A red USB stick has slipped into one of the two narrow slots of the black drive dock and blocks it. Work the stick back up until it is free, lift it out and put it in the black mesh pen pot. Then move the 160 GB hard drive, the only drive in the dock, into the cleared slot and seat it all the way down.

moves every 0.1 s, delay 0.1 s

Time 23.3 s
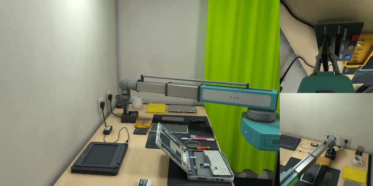C513 R475640691501600504599500488009e496591678

R500499499507500499500
hold
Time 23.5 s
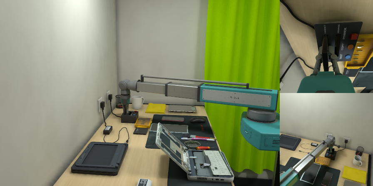C513 R475640691501600509599500488009e496591675

R499500501501500500510
R499500501500500500509
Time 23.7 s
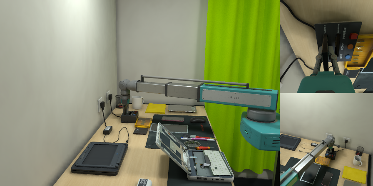C513 R475640691501599510599500488009e496591674

R500500500
hold
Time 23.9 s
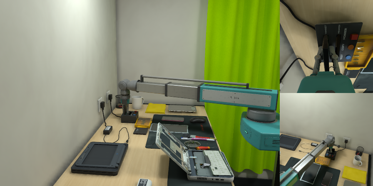C513 R475640691501599510599500488018e496591675

R500499500504500500500
R500498500509500499500
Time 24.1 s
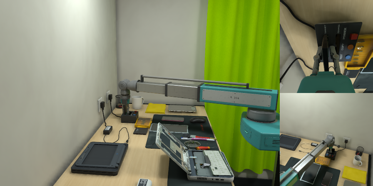C513 R475640691501599513599500488018e496591674

R501496499514500498500
R500494500516500498500
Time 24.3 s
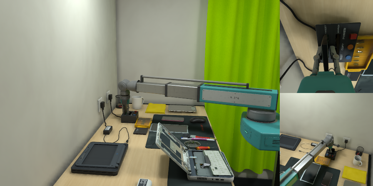C513 R475639691502598519599500488018e496591672

R500492500515500498500
R500491500514500498500
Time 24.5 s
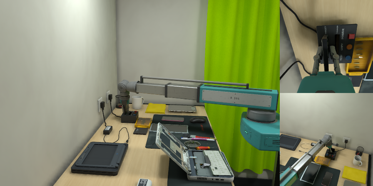C513 R475638691504595531599500488018e495591666

R500491500512500499500
R500493499509500499500
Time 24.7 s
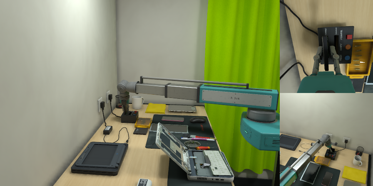C513 R475636691505591540599500488018e495591662

R500495500506500499500
hold
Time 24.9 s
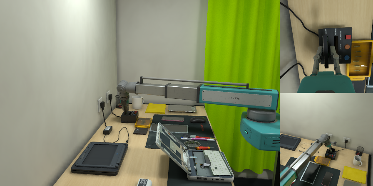C513 R475635691506589546599500488018e495591659

hold
R500500500500500500482
hold
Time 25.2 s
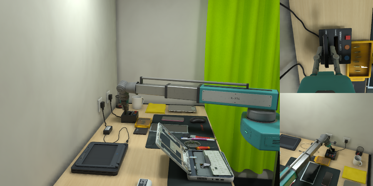C513 R475634691506588547599500488018e495591658

hold
hold
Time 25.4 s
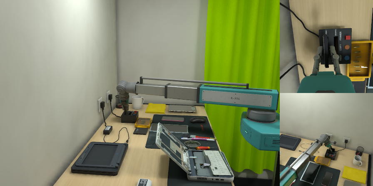C513 R475634691506588547599500488012e495591658

hold
hold
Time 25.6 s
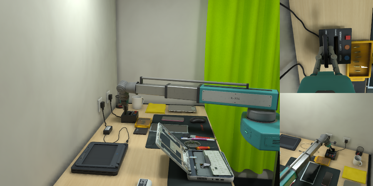C513 R475634691506588547599500488009e495591658

hold
hold
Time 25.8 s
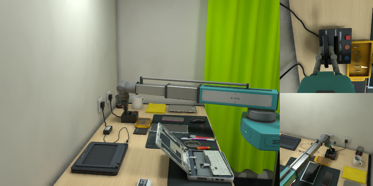C513 R475634691506588547599500488009e495591658

hold
R500498500
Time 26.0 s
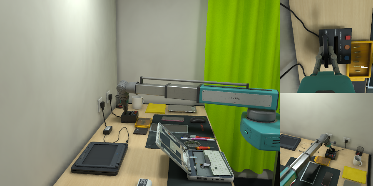C513 R475634691506588547599500488009e495591658

R500497500
hold
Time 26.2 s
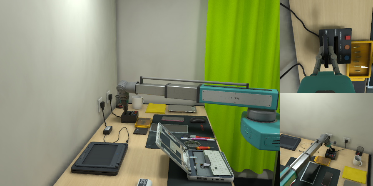C513 R475634691506588547599500488009e495591658

hold
hold
R501496500e500497500
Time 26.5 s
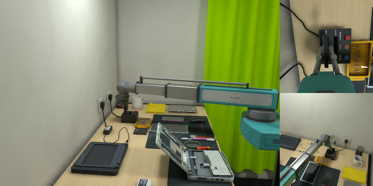C513 R475634691506588547599500488009e495591658

R501489500e500489500
R500481500e500482499
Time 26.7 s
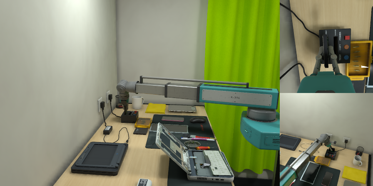C513 R475633691506588547599500488009e495590658

R500477500e500479499
R500478500e500479500
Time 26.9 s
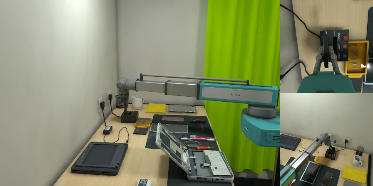C513 R475628691506588547599500488009e495586658

R500484500e500485500
hold
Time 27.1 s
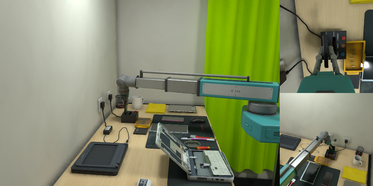C513 R475623691506588547599500488009e495581658

hold
R502500499
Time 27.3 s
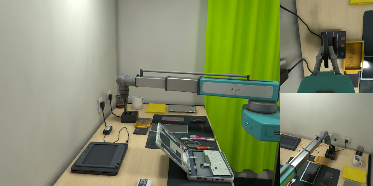C513 R475623691506588547599500488009e495580658

R508500498
R514499498
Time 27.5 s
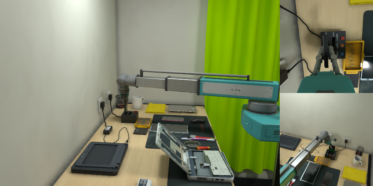C513 R476623691506588547599500488009e495580658

R517499498
R516499497
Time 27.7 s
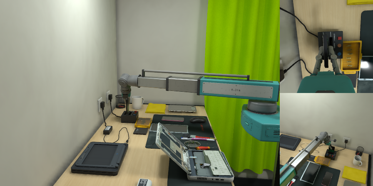C513 R479623690506588547599500488009e498580658

R509500498
hold
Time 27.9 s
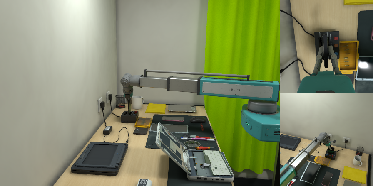C513 R482623690506588547599500488009e501580657

R500500500
hold
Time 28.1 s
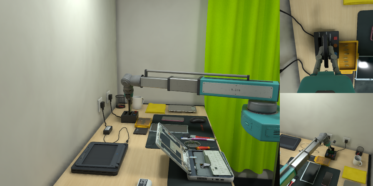C513 R482623690506588547599500488009e502580657

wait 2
R500500500
R500501500
hold
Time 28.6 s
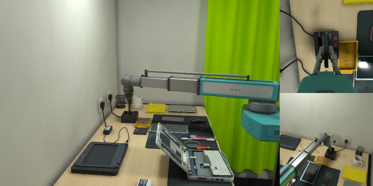C513 R482623690506588547599500488009e502580657

R500502500
R500502500
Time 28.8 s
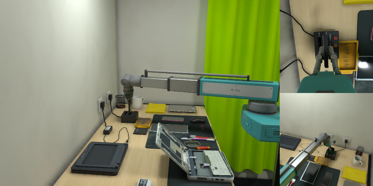C513 R482623690506588547599500488009e502580657

R500503500
R500503500
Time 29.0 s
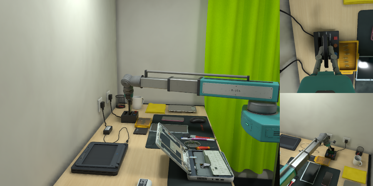C513 R482624690506588547599500488009e502581657

R501503500
R501503500
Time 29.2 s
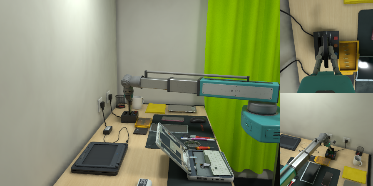C513 R482625690506588547599500488009e502582657

R500504500
R500505500
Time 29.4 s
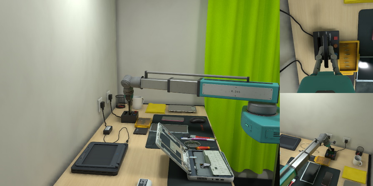C513 R482626690506588547599500488009e502583657

R500505500
R500504500
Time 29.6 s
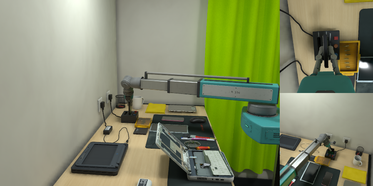C513 R482627690506588547599500488009e502583657

R500504500
R500505500
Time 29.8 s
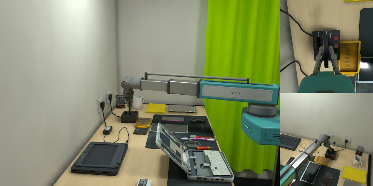C513 R482628690506588547599500488009e502585657

R500505500
R500505500
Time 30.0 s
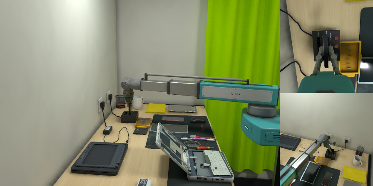C513 R482629690506588547599500488009e502586657

R500505499
R500505499
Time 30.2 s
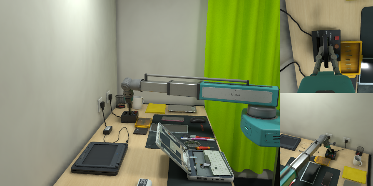C513 R482630690506588547599500488009e502587657

R501504500
R501504500
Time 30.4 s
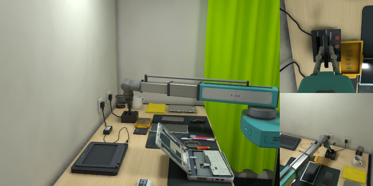C513 R482631690506588547599500488009e502588657

R500504500
R500504500
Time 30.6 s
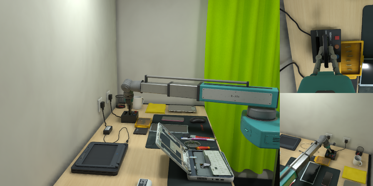C513 R482632690506588547599500488009e502589657

R500504500
R500503500
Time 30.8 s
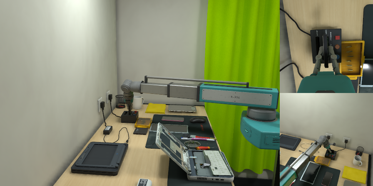C513 R482633690506588547599500488009e502590657

R500503500
R500502500
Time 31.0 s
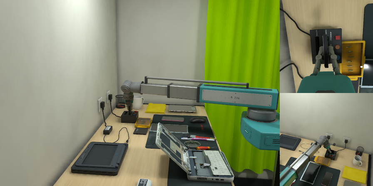C513 R482634690506588547599500488009e502591657

R500502500
R500502500
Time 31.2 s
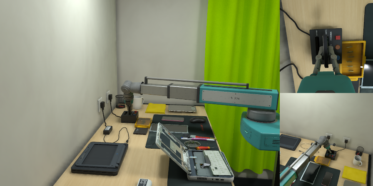C513 R482634690506588547599500488009e502591657

R500499500
hold
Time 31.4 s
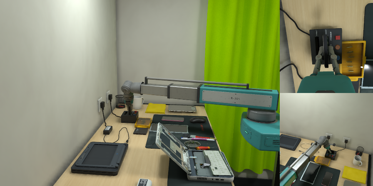C513 R482634690505588547599500488009e502592657

hold
hold
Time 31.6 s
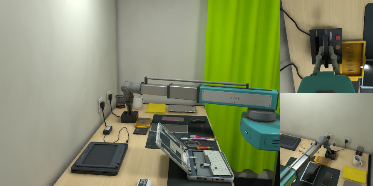C513 R482634690506588547599500488009e502591657

hold
R500500500500500500525
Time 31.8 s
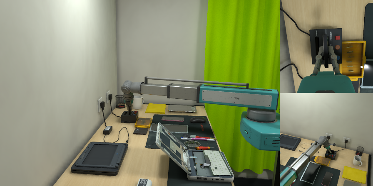C513 R482634690506588547599500488009e502591657

hold
hold
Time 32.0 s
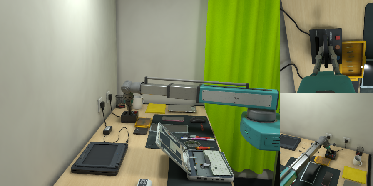C513 R482634690506588547599500488014e502591657

hold
hold
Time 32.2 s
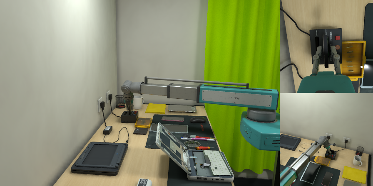C513 R482634690506588547599500488025e502591657

hold
hold
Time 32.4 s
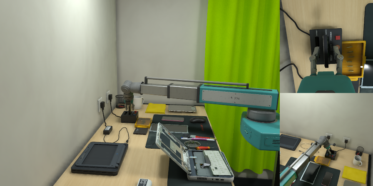C513 R482634690506588547599500488034e502591657

hold
R500498500
R500493500e500493499
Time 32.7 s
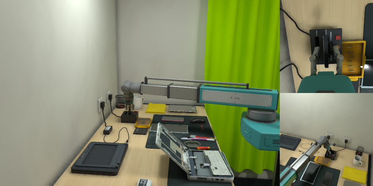C513 R482634690506588547599500488034e502591657

R500484500e500485499
R501476500e500479499
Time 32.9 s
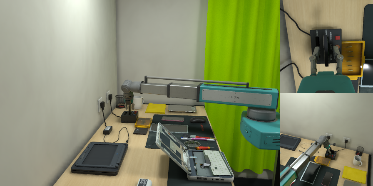C513 R482631690506588547599500488034e502588657

R501472500e500477497
R500472500e500478497
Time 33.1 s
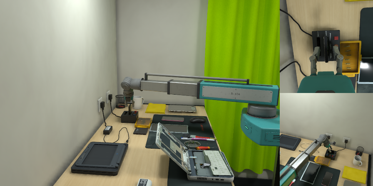C513 R482625690506588548599500488034e502583657

R500472500e499478498
R500475500e500478500
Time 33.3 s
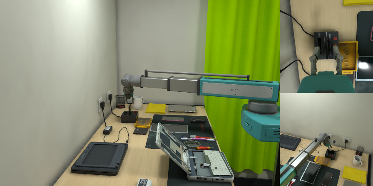C513 R482620690506587549599500488034e502578656

R500481500e500480502
hold
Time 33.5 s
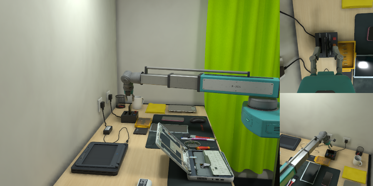C513 R482617690506588548599500488034e502575656

hold
hold
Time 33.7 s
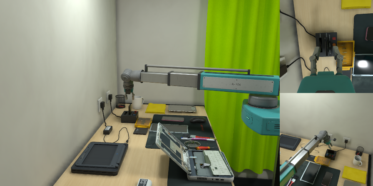C513 R482616690506588547599500488034e502572657

hold
hold
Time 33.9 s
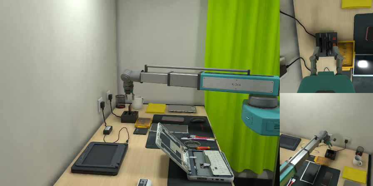C513 R482616690506588547599500488034e502573657

hold
hold
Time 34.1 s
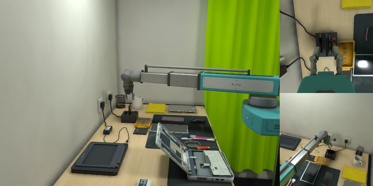C513 R482616690506588547599500488034e502573657

hold
hold
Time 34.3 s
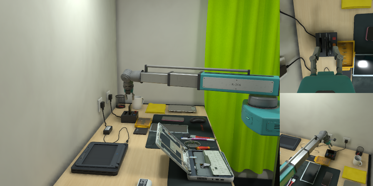C513 R482616690506588547599500488034e502573657

hold
hold
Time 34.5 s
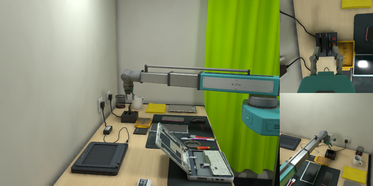C513 R482616690506588547599500488034e502573657

done
